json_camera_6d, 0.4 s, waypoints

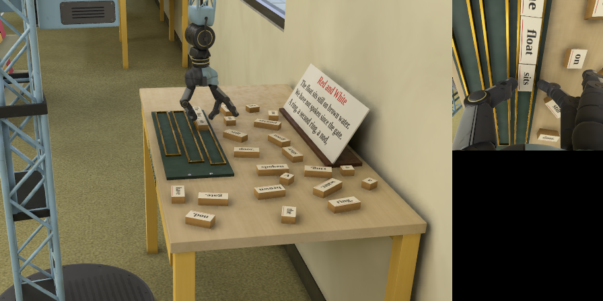R -82 -128 2143, 2 92 40, 98 -10 19, 38, tips 0 -32 176, 30 111 168, 0 30 178, -30 111 167. Base. Camera 754, 2 -93 -38
{"arm": {"position": [-0.082, -0.128, 2.143], "rotation": [-0.218, -0.383, 0.898, 0.976, -0.104, 0.193], "gripper": 0.038, "thumb": [0.000, -0.032, 0.176], "index": [0.030, 0.111, 0.168], "middle": [0.000, 0.030, 0.178], "ring": [-0.030, 0.111, 0.167]}, "base": [0.000, 0.000, 0.000]}

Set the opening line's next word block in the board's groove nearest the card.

{"arm": {"position": [0.001, -0.115, 2.089], "rotation": [-0.654, -0.304, 0.693, 0.757, -0.270, 0.596], "gripper": 0.039, "thumb": [0.000, -0.033, 0.176], "index": [0.030, 0.123, 0.158], "middle": [0.000, 0.030, 0.178], "ring": [-0.030, 0.124, 0.157]}, "base": [0.000, 0.000, 0.000]}
